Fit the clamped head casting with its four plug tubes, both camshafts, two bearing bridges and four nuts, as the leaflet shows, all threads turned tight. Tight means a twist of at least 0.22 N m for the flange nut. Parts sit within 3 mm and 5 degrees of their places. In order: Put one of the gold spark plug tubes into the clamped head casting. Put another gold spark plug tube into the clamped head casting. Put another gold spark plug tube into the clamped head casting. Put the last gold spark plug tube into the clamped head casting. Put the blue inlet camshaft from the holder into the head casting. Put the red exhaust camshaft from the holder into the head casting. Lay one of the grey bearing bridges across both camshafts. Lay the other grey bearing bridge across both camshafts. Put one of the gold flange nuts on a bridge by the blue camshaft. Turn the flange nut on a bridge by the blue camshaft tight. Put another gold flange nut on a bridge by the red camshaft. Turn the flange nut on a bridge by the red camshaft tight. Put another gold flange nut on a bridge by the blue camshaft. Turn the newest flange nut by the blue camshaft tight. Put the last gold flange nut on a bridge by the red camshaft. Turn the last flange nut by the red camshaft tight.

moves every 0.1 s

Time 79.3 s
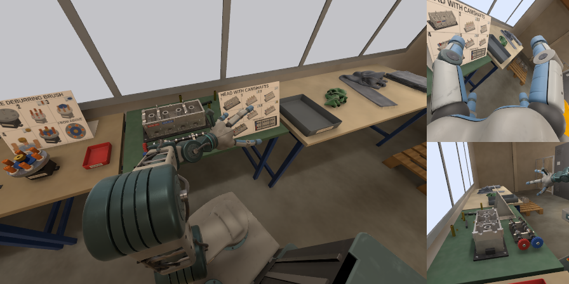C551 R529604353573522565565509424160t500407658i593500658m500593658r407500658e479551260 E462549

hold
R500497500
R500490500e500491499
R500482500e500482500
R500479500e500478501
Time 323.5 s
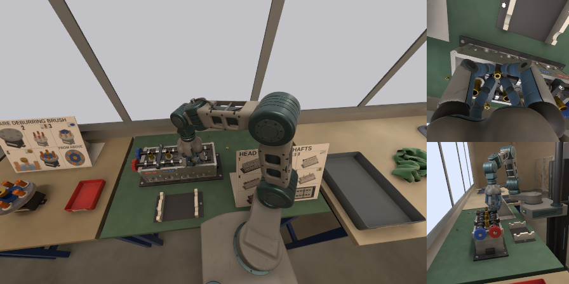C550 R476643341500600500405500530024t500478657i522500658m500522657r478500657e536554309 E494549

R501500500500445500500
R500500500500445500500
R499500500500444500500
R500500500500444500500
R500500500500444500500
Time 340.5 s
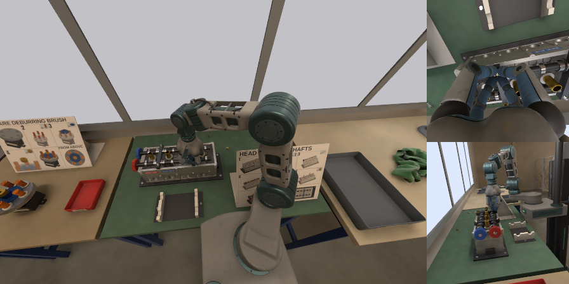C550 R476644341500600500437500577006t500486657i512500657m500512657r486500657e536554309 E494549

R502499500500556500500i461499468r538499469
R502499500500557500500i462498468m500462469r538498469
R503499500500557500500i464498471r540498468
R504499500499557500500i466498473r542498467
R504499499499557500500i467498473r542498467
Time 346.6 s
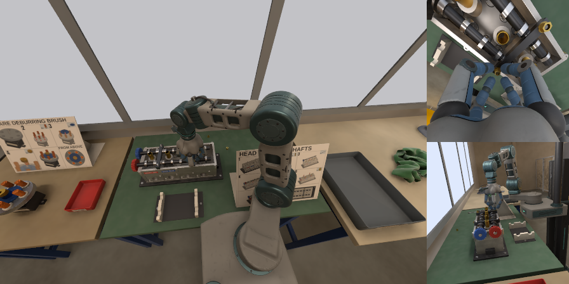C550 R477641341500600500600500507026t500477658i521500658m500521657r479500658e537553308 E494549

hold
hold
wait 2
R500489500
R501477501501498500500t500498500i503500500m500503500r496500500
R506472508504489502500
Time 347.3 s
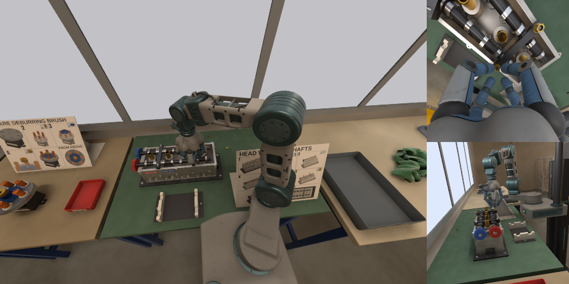C550 R477635342499600501599500510026t500477657i522500658m500523657r478500658e538553307 E494549

R512474516508479504500t500498500r497500500
R518484523511474504500
R521495526512471503500
R524504530512469500500
R527509533513467496500
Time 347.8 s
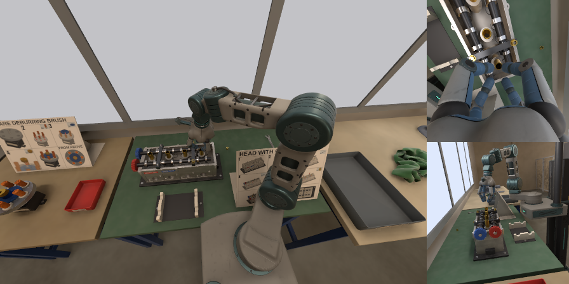C550 R487630356490598518581497559029t500476657i524500658m500524658r476500658e549551302 E494549

R529513535511463493500
R530517537508461490500
R532522537506460488500
R532525535506459488500
R531526533505459488500
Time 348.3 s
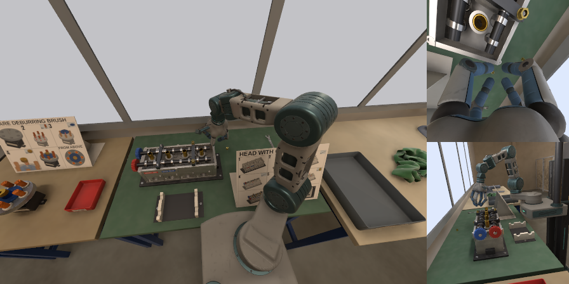C550 R504641376492597525517477596029t500476657i524500658m500524658r476500658e551552306 E494549

R531528531504460487500
R528529528501461487500e499512522
R526529524497463488500
R523528520493466491500
R518526517490470493500
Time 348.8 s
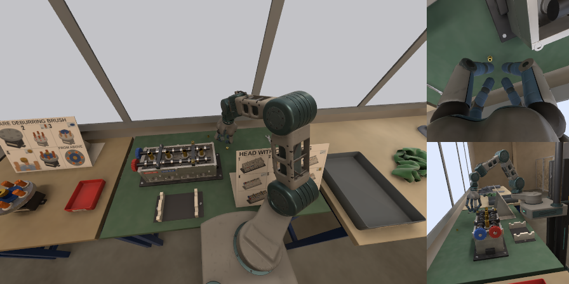C550 R517655389497598517453483587029t500476657i524500658m500524658r476500658e550559320 E494549

R514523513490475494500
R511520509492480496500
R508516505493485498500
R506513503495488499500
R503510502497492499500
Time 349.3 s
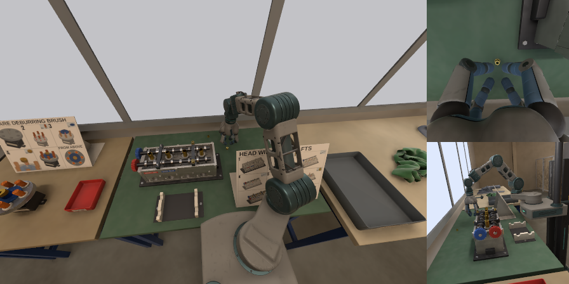C550 R523666393500600501423499564029t500476657i524500658m500524658r476500658e547566333 E494549

R501508501498495500500
hold
R501501500500499500500
R500500500
hold
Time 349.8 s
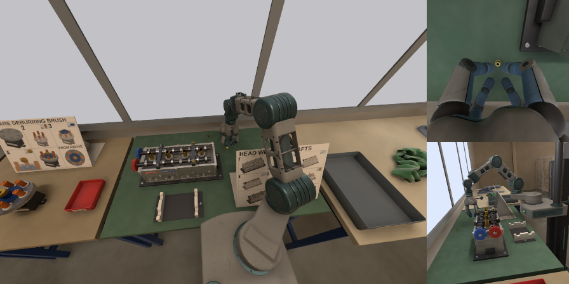C550 R524668393500600500421500561029t500476657i524500658m500524658r476500658e547567335 E494549

hold
hold
R500508500i498500499m500498499r502500499
R500518501t500501500i499500500m500499500r501500500
R500525501
R500526500
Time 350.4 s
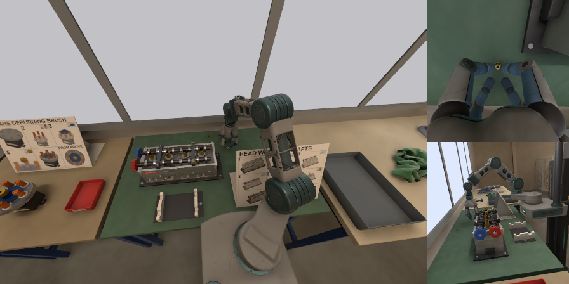C550 R524673393500600500421500562028t500476657i523500657m500523657r476500657e546570337 E494549

R500522500
R500517500i499500500m500499500r501500500
R500512500t500503499i494500498m500494498r506500498
R500508500t500499500i499500500m500499500r501500500
Rt500504499i494500498m500494498r506500498
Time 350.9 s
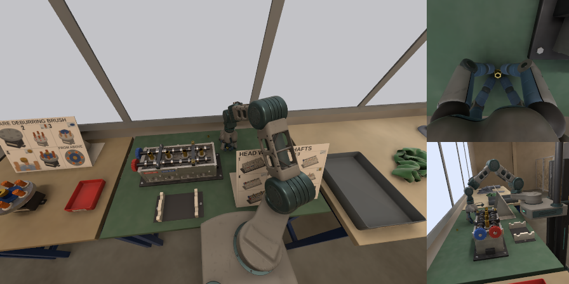C550 R524683394500600500421500562023t500478657i520500657m500520657r480500657e545574341 E494549

Rt500500501i502500501m500502501r498500501
hold
Rt500503501i497500501m500498501r503500501
Rt500504501
Rt500505500m500496500
Rt500506500i495500500m500495500r505500500
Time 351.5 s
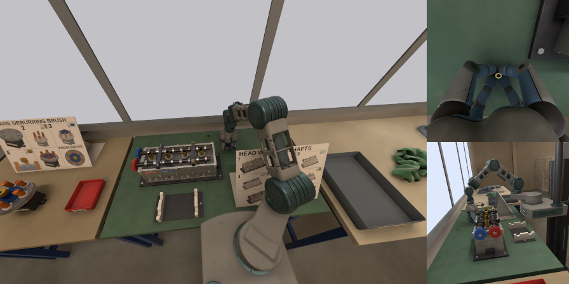C550 R524683393500600500421501562016t500482658i517500657m500517657r483500658e545574341 E494549

Rt500506499i495500500m500495500r505500500
Rt500506500i495500500r505500500
Rt500502499i497500499m500498499r503500499
Rt500505496i492500495m500492495r508500495
Rt500509495i486500492m500486492r514500492
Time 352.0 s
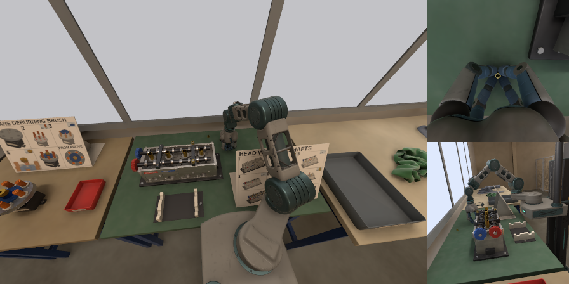C550 R524683394500600500421500562010t500486657i514500657m500515657r485500657e545574341 E494549

Rt500510494i485500491m500485491r515500491
Rt500509495m500486492
hold
hold
R500491500
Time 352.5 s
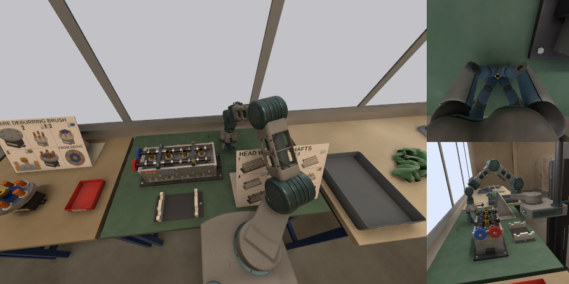C550 R524683393500600500421500562009t500486656i513500657m500514657r486500657e545574341 E494549

R499478500501499500500
R495462498503494500500
R489454496505488500500
R480454493508482500500
R473458491510477500500
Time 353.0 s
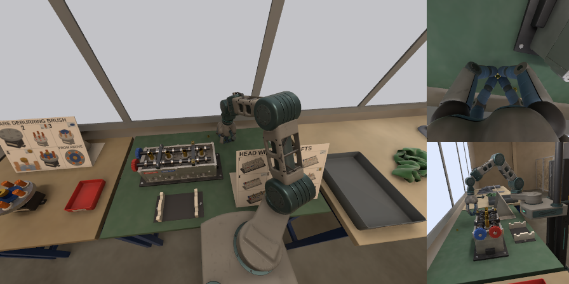C550 R517661391498599510410494543009t500486656i513500657m500514657r486500657e546564330 E494549

R468464490512474499500
R464470489512473499500
R460474488511471498500
R457477487511468497500
R454479487509467496500e492497487
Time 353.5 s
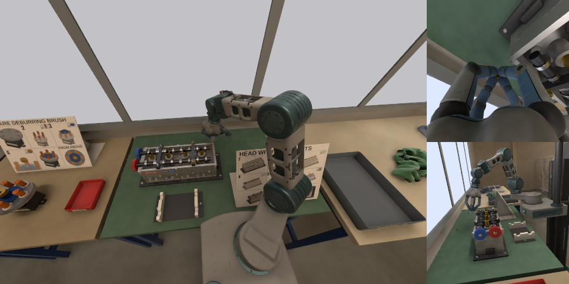C550 R496646385490595528401494487009t500486656i513500657m500514657r486500657e544556316 E494549

R453480486507466494500e489501492
R453483487505464493500
R452485487504463492500
R451487487504462492500
R451489486505461492500
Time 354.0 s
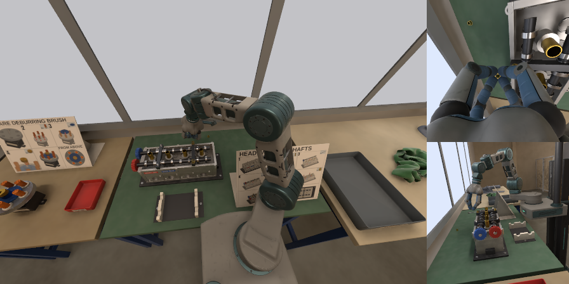C550 R472638379484595529427508432008t500486656i513500657m500514657r486500657e535557315 E494549

R453491486506461492500
R454492487506461491500
R456494488504461491500
R459496489502463490500
R464498491499466489500
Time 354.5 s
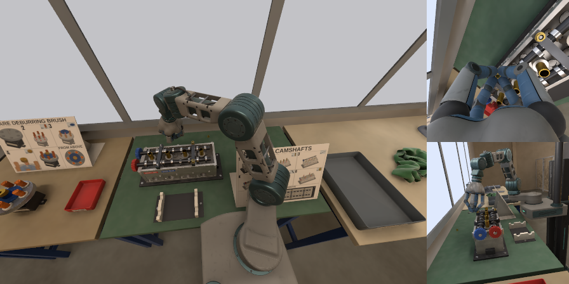C550 R446634371482596522500522402008t500486656i513500657m500514657r486500657e519560317 E494549

R468500492497468489500
R473502493495471489500
R477503494494473489500
R481504496494477491500
R486505497494482493500t500508496m500486492
